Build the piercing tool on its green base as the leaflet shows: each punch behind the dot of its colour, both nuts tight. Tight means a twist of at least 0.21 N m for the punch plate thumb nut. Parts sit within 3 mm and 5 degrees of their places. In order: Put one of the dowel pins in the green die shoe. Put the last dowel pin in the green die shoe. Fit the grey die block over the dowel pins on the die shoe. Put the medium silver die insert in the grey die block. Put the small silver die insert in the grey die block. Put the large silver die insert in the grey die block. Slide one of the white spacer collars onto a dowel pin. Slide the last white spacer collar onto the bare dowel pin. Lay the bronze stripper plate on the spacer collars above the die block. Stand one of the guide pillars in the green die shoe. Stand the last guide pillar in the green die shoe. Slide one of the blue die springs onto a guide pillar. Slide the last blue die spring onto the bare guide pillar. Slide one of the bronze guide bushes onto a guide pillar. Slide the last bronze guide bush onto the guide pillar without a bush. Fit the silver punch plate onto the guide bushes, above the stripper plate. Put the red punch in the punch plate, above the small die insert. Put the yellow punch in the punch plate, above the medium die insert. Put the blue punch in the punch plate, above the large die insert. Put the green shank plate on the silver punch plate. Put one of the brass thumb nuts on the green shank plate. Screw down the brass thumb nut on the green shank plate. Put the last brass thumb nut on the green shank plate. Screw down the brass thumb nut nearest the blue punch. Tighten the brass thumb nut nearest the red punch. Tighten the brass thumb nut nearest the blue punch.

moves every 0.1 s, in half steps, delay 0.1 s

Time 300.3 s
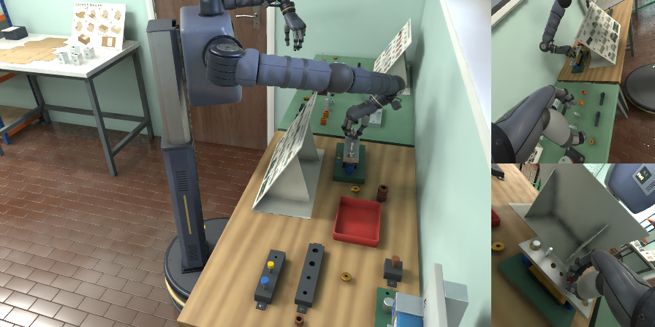C535 R592692567492600500400492498005t515537625i524557625m506558625r490543556l478542551e563619529 L547646691500600500454500589057t515489624i524418625m506417626r490460566l479460559e461604719

hold
R500502500
R500504500
hold
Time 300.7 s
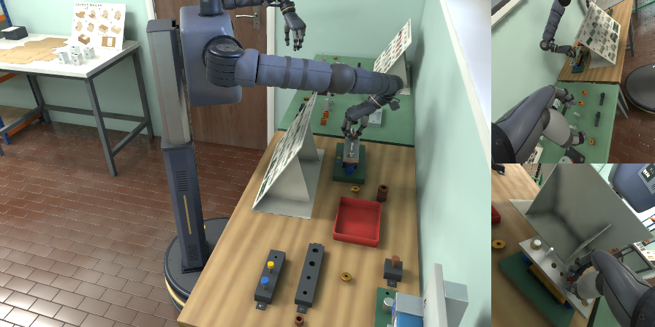C535 R592692566494600502400494498005t515537625i524557625m506558625r490543556l478542551e564618525 L547646691500600500454500589057t515489624i524418625m506417626r490460566l479460559e461604719

hold
hold
R500500500
R500498500
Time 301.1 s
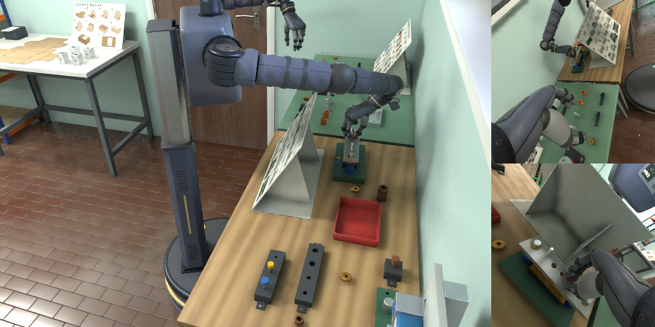C535 R592692566494600502400494498005t515537625i524557625m506558625r490543556l478542551e564618525 L547646691500600500454500589057t515489624i524418625m506417626r490460566l479460559e461604719

R502498499502500506500
R501498497506500511500
R501502497505500509500
hold
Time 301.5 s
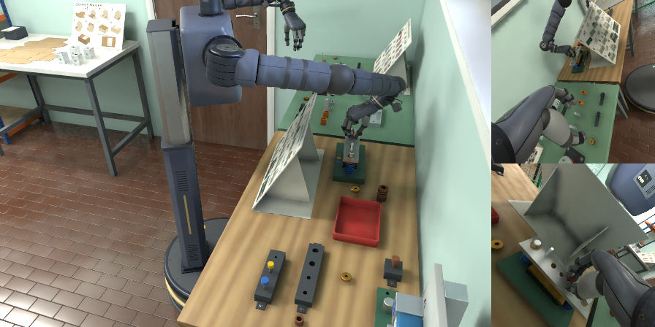C535 R592692566489599504401490498005t515537625i524557625m506558625r490543556l478542551e563619526 L547646691500600500454500589057t515489624i524418625m506417626r490460566l479460559e461604719

R500502500
R500504500
hold
hold
R499500498
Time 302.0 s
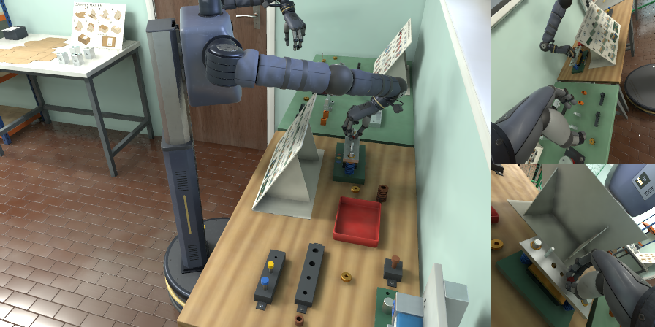C535 R592692566489599505401489498005t515538625i524558625m506558625r490543556l478542551e563620528 L547646691500600500454500589057t515489624i524418625m506417626r490460566l479460559e461604719

R499498498
R502498499496500506500
R503498501493500511500
R501500502
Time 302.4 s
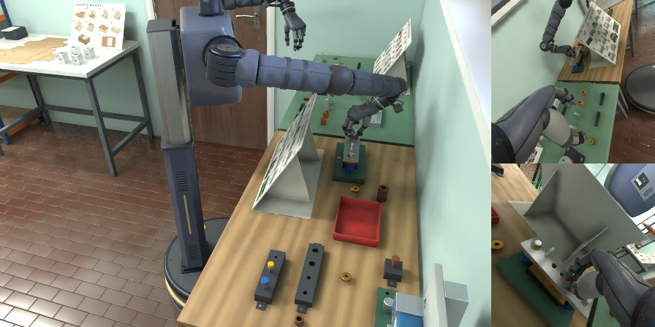C535 R593691566487599503401487498005t515537625i524557625m506558625r490543556l478542551e563620529 L547646691500600500454500589057t515489624i524418625m506417626r490460566l479460559e461604719

R499504503499500503500
hold
R499506498
R499506498
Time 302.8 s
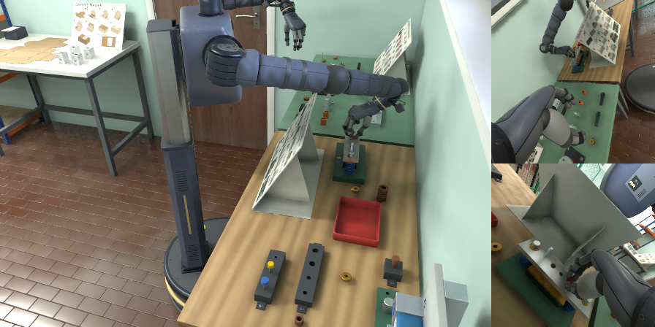C535 R593691567484599502401484498005t515537625i524558625m506558625r490543556l478542551e562622534 L547646691500600500454500589057t515489624i524418625m506417626r490460566l479460559e461604719

hold
hold
hold
R497502499
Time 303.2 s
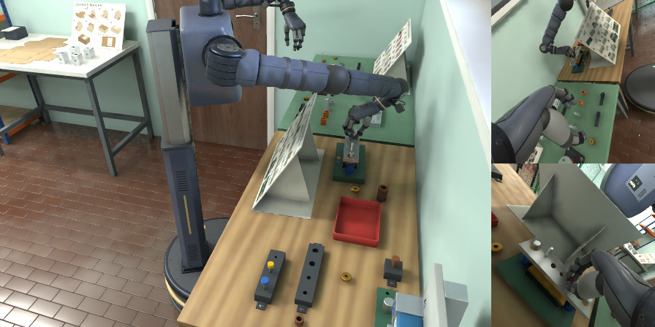C535 R593692567484599501401484498005t515538625i524558625m506558625r490543556l478542551e562622534 L547646691500600500454500589057t515489624i524418625m506417626r490460566l479460559e461604719

R498498501499500498500
R496498501494500489500
R492498502489500480500e511466463
R494498502491500486500e506472479
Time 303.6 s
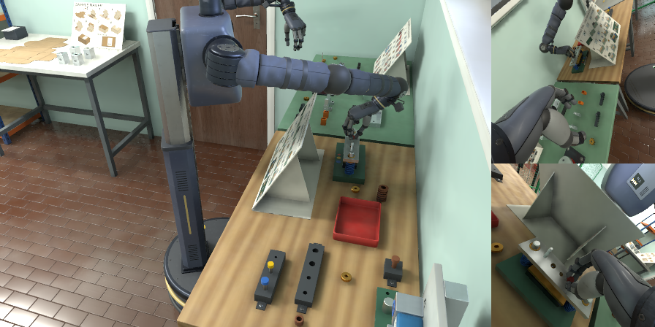C535 R593692567488599499401488498005t515537625i524558625m506558625r490543556l478542551e563621531 L547646691500600500454500589057t515489624i524418625m506417626r490460566l479460559e461604719

R496502501
R498504501500500500500
R500504500
hold
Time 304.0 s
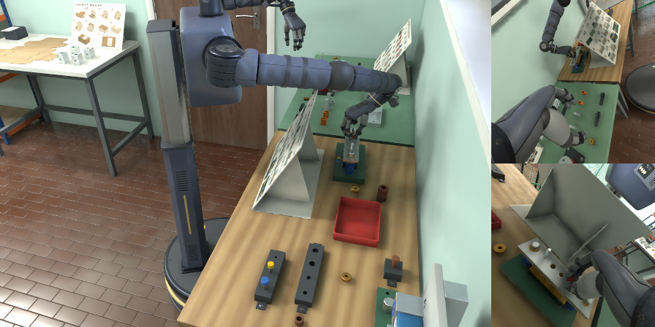C535 R592692567494600495400494499005t515537625i524557625m506558625r490543556l478542551e564617528 L547646691500600500454500589057t515489624i524418625m506417626r490460566l479460559e461605719

hold
hold
R499500498
R499498498502500499500
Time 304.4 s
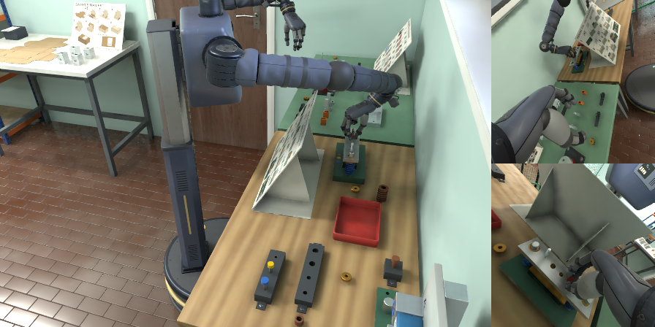C535 R592692567494600496400494499005t515537625i524557625m506558625r490543556l478542551e564617528 L547646691500600500454500589057t515489624i524418625m506417626r490460566l479460559e461605719

R499498496515500499500
R499498492523500501500
R499500492517500501500
R499502498
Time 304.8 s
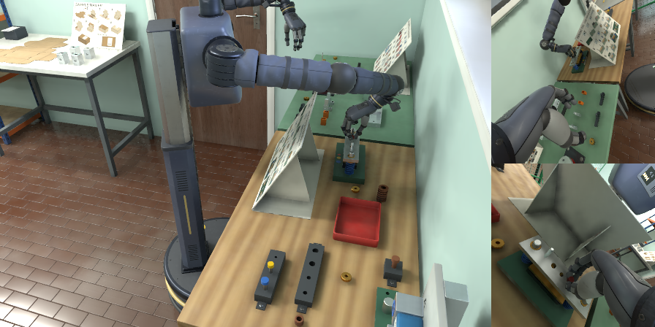C535 R592691566494600506400494498005t515537625i524557625m506558625r490543556l478542551e564617523 L547646691500600500454500589057t515489624i524418625m506417626r490460566l479460559e461605719

R500504500
R500506500
hold
hold
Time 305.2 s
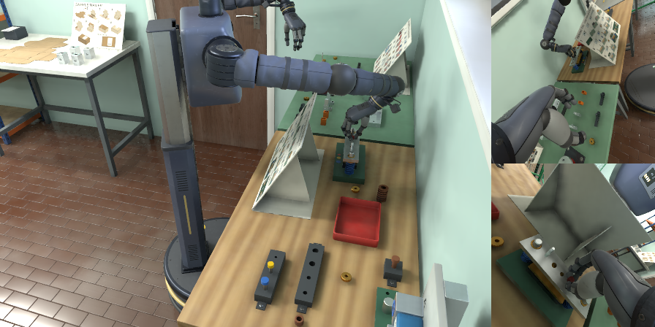C535 R592692566494600507400494498005t515537625i524557625m506558625r490543556l478542551e564617522 L547646691500600500454500589057t515489624i524418625m506417626r490460566l479460559e461605719

R499500498
R500498500499500503500
R503500503486500509500
R502500508477500512500
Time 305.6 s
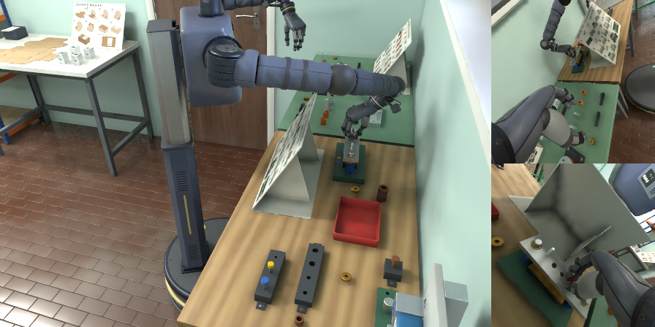C535 R592692566492600506400493498005t515537625i524557625m506558625r490543556l478542551e564618522 L547646691500600500454500589057t515489624i524418625m506417626r490460566l479460559e461605719

R502500508482500508500
R501502504t503511496
R499504498
hold
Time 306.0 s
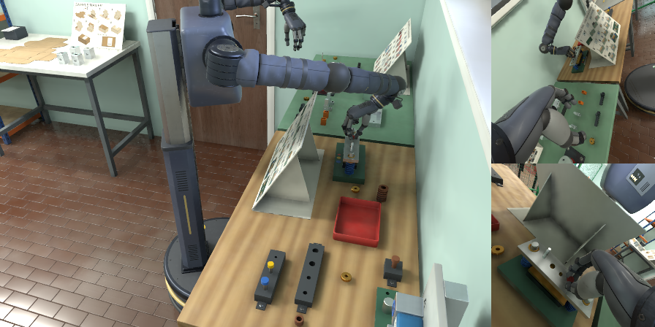C535 R592692567487599495401487499005t516538625i524558625m506558625r490543556l478542551e563621534 L547646691500600500454500589057t515489624i524418625m506417626r490460566l479460559e461605719

R499504498t502510497i498494498m500497499
Rt502511497i498493498m500496499
hold
hold
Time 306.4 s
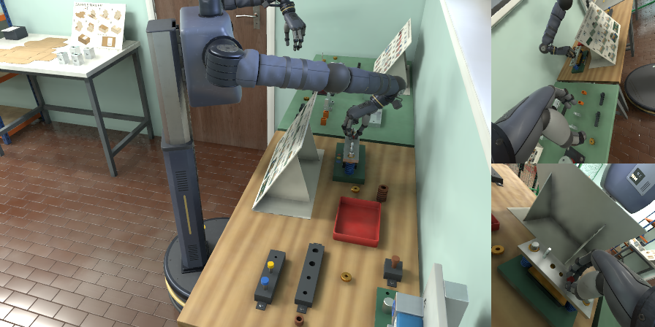C535 R592692567487599496401487499005t516537625i524558625m506558625r490543556l478542551e563621534 L547646691500600500454500589057t515489624i524418625m506417626r490460566l479460559e461605719

R499500498t502511496
R499498498502500499500
R497498497507500489500
R494498496512500479500e511462429
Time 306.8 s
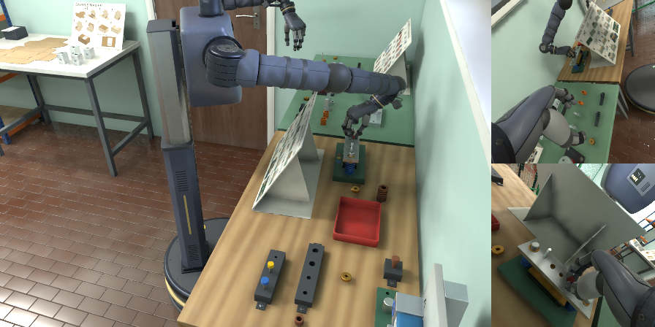C535 R592692567489599497401489499005t515537624i524558625m506558625r490543556l478542551e563621533 L547646691500600500454500589057t515489624i524418625m506417626r490460566l479460559e461605719

R494500496510500484500
hold
R500504500
R501504502
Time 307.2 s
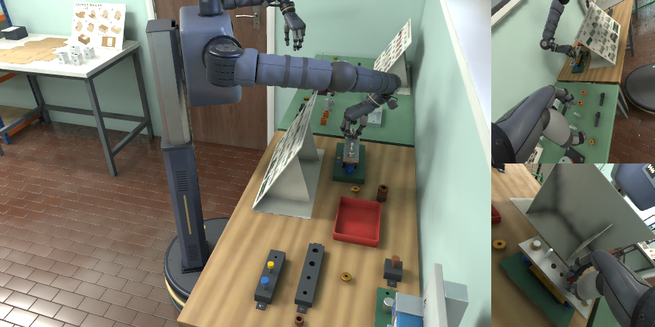C535 R592692566498600502400498498005t515537624i524557625m506557625r490543556l478542551e564615523 L547646691500600500454500589057t515489624i524418625m506417626r490460566l479460559e461604719

R500504500
hold
hold
hold
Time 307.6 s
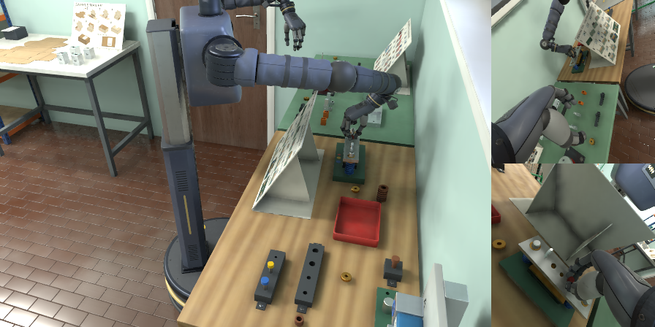C535 R592692566498600502400498499005t515537624i524557625m506557625r490543556l478542551e564616523 L547646691500600500454500589057t515489624i524418625m506417626r490460566l479460559e461604719

R500500500
R500498500501500502500
R503498497506500513500
R507500496511498520500
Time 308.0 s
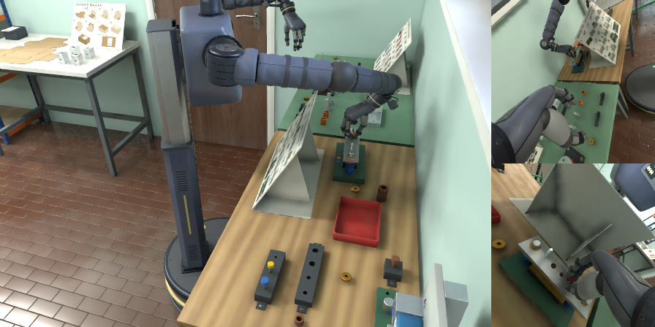C535 R592691566496600503400496498005t516537624i524558625m506557625r490543556l478542551e564616523 L547646691500600500454500589057t515489624i524418625m506417626r490460566l479460559e461604719

R504502499509498514500
R500504500504500505500
hold
R499504498
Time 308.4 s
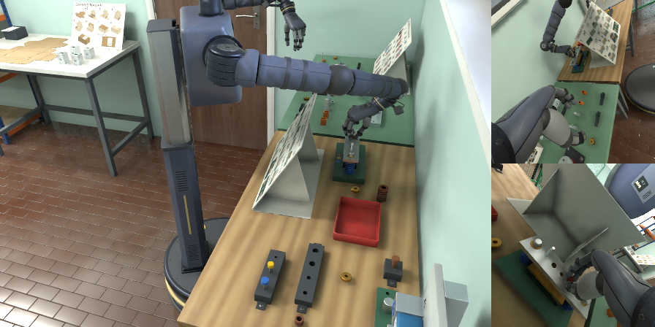C535 R592692566487599508401487498005t516537624i524558625m506557625r490543556l478542551e563620527 L547646691500600500454500589057t515489624i524418625m506417626r490460566l479460559e461604719

hold
R500504500
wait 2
R500500500
R500498500
R499498503492500496500
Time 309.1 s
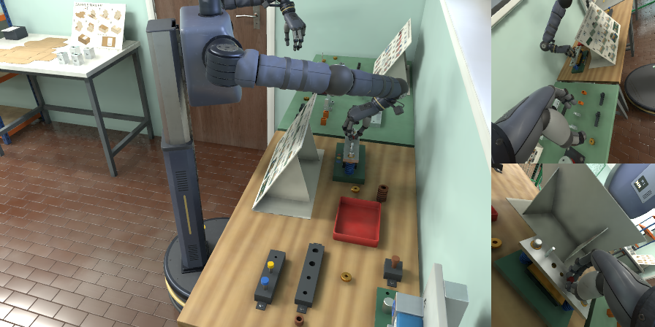C535 R592692566487599508401487498005t516537624i524558625m506558625r490543556l478542551e563620527 L547646691500600500454500589057t515489624i524418625m506417626r490460566l479460559e461604719

R497498503487500494500
R497500503492500494500
hold
R500504500t501511497m500496498
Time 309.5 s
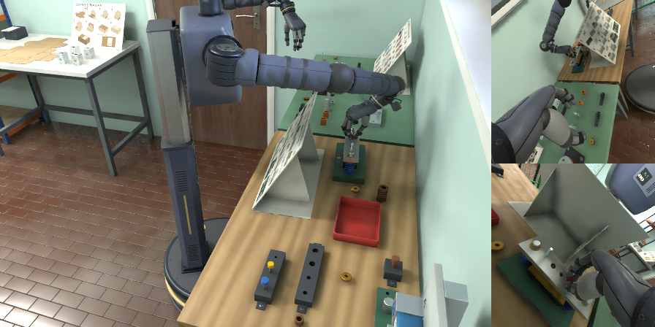C535 R592692567491600502400491498005t516537624i524558625m506557625r490543556l478542551e563619527 L547646691500600500454500589057t515489624i524418625m506417626r490460566l479460559e461604719

hold
R500502500
hold
hold
Rt501508497i499495498m500497498
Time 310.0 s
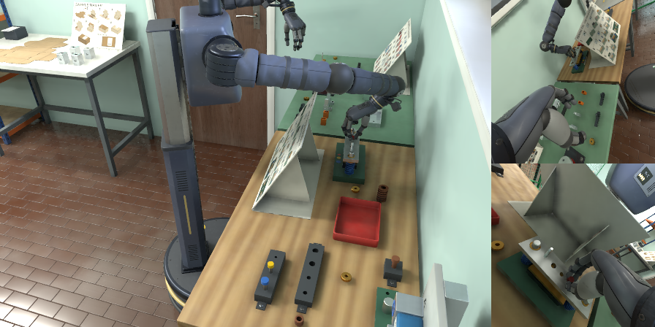C535 R592692567491600502400491498005t515537625i524558625m506558625r490543556l478542551e563619527 L547646691500600500454500589057t515489624i524418625m506417626r490460566l479460559e461604719

Rt500503499i500498499m500499499
Rt500499500i500501500m500501500
Rt500498500i500502500m500502500
Rt500496500i499503500m500503500
Rt500495500i499504500m500504500
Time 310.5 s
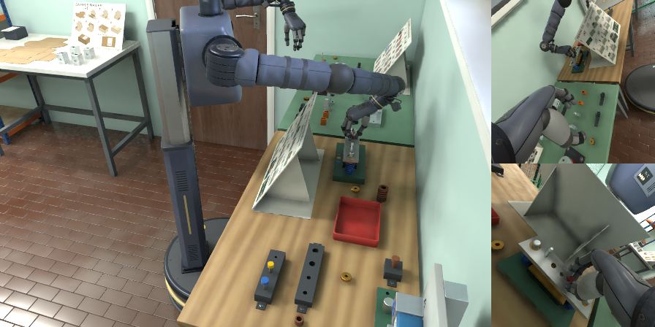C535 R592692567491600502400491498008t515537624i524560626m506559625r490543556l478542551e563619527 L547646691500600500454500589057t515489624i524418625m506417626r490460566l479460559e461604719

Rt500491500i500506500m500506500r500500503l500499504
Rt500491500i500503500m500503500r500499504l500499503
Rt500491501r500498507l501498506
Rt499493501i500499500r500499504l500499503
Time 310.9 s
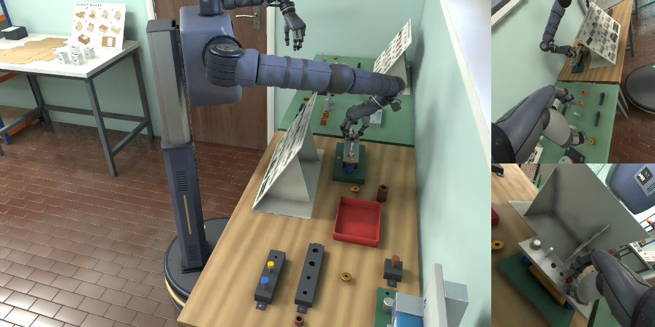C535 R592692567491600502400491498019t515532624i524565626m506565625r490542558l478541554e563619527 L547646691500600500454500589057t515489624i524418625m506417626r490460566l479460559e461604719

Rr500501503l500500503
Rt499495501r500500502l500500502
hold
hold
R500488500r500500502l501500501
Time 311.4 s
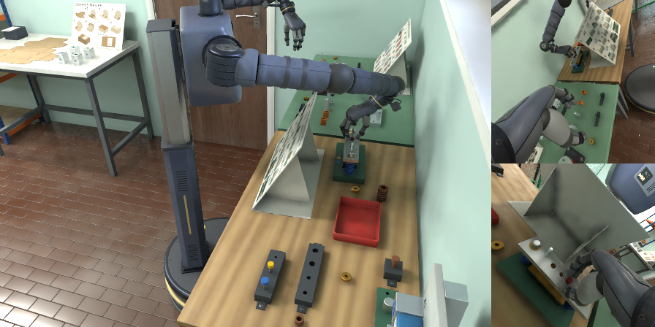C535 R592692567491600502400491498021t515529624i524564626m506565625r490541564l478540558e563619527 L547646691500600500454500589057t515489624i524418625m506417626r490460566l479460559e461604719

R500470500r500500502
R501452497t500502500r500499501
R499444498t500504500e506460487
R498452501e503464491
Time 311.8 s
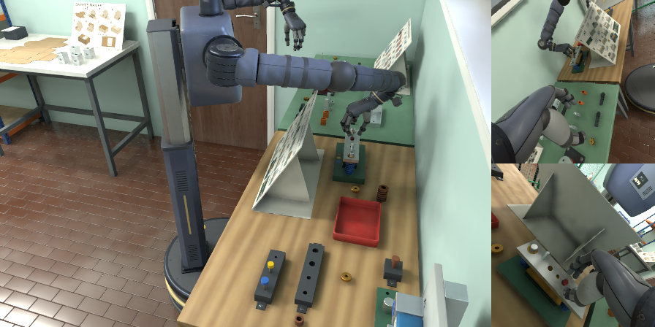C535 R592686567491600502400491498024t515525625i524564626m506565625r490541566l479539559e564615525 L547646691500600500454500589057t515489624i524418625m506417626r490460566l479460559e461604719

R500468500
R500486500t500501500
R502496499
hold
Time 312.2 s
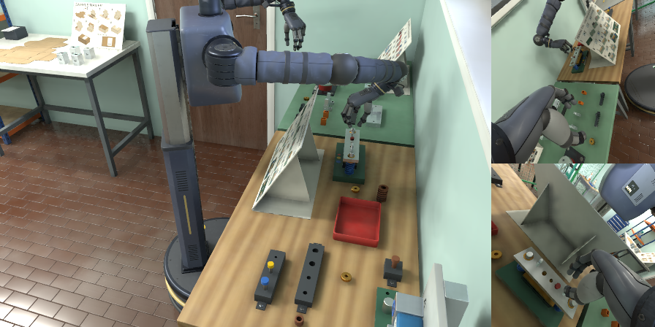C535 R592678567491600502400491498021t515529625i524564626m506565625r490540566l479539559e564610523 L547646691500600500454500589057t515489624i524418625m506417626r490460566l479460559e461604719

hold
hold
B500500492
B500500478
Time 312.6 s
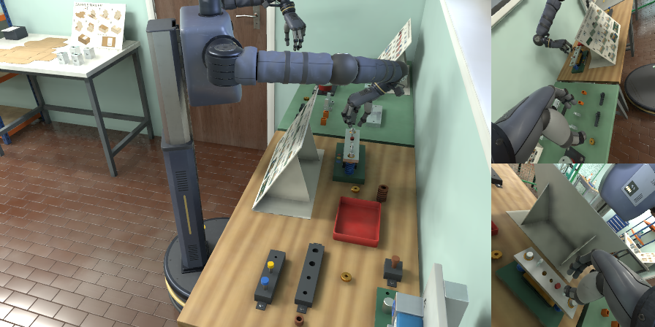C535 R592678567491600502400491498020t515529625i524564626m506565625r490540566l479539559e564610523 L547646691500600500455500589057t515489624i524418625m506417626r490460566l479460559e461604719

R501500496 L503500497 B500500461
B500500448
R502500493 B500500439
L500498496 B500500433
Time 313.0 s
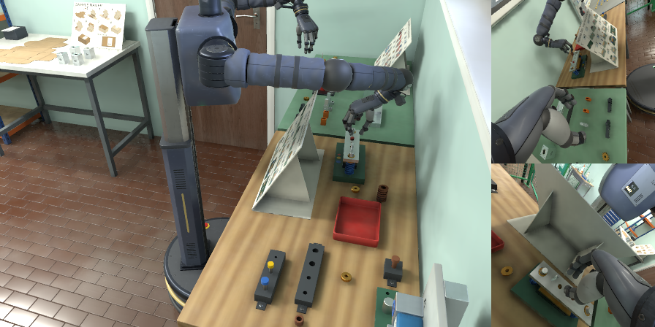C535 R590678549491600503401491511020t515529625i524564626m506565625r490540566l479539559e558610512 L561646679500600500466500594057t515489624i524418625m506417626r490460566l479460559e476604718

B500500430
B500500431
B500500436
B500500445
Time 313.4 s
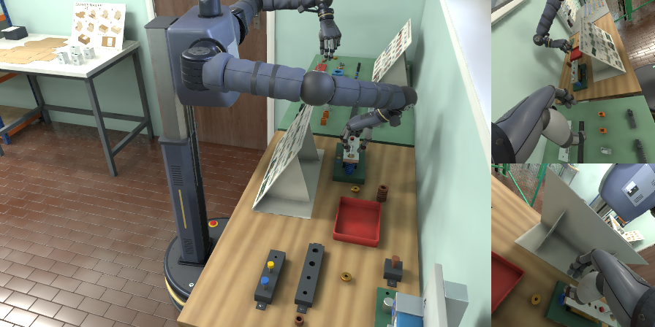C535 R580678522492600505406491532020t515529625i524564626m506565625r490540566l479539559e542610492 L580646654500600500487500599057t515489624i524418625m506417626r490460566l479460559e505604710

B500500457
B500500472
L498500504 B500500487
R500500506 L498500507
